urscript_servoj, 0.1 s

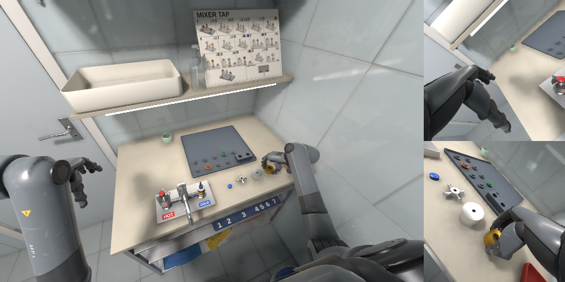R joints 5 20 21 91 43 -75 -42, 523 -442 28, 1 1 -100, 92 40 1, 34, tips 16 21 123, 26 70 124, 6 72 124, -13 42 57. L joints 11 8 2 138 7 -112 7, 468 266 272, 0 0 -100, -100 0 0, 96, tips 17 13 122, 29 -106 123, 6 -107 125, -18 -107 121. Torso joints 760. Base. Camera 130 -22 681, 71 -19 -68, -26 -96 0
servoj([0.0919, 0.3543, 0.3669, 1.5844, 0.7492, -1.3028, -0.7406]) # right
rq_move(165) # right
set_thumb([0.016, 0.021, 0.123]) # right
set_index([0.026, 0.070, 0.124]) # right
set_middle([0.006, 0.072, 0.124]) # right
set_ring([-0.013, 0.042, 0.057]) # right
servoj([0.1872, 0.1358, 0.0290, 2.4154, 0.1156, -1.9489, 0.1262]) # left
rq_move(0) # left
set_thumb([0.017, 0.013, 0.122]) # left
set_index([0.029, -0.106, 0.123]) # left
set_middle([0.006, -0.107, 0.125]) # left
set_ring([-0.018, -0.107, 0.121]) # left
set_torso([0.760])
set_base([0.000, 0.000, 0.0000])

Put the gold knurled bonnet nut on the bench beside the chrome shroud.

servoj([0.0916, 0.3530, 0.3631, 1.5684, 0.7494, -1.2881, -0.7510]) # right
rq_move(204) # right
set_thumb([0.019, 0.045, 0.117]) # right
set_index([0.025, 0.058, 0.121]) # right
set_middle([0.006, 0.061, 0.120]) # right
set_ring([-0.013, 0.041, 0.057]) # right
servoj([0.1870, 0.1359, 0.0287, 2.4163, 0.1154, -1.9492, 0.1265]) # left
set_base([0.000, 0.000, 0.0002])
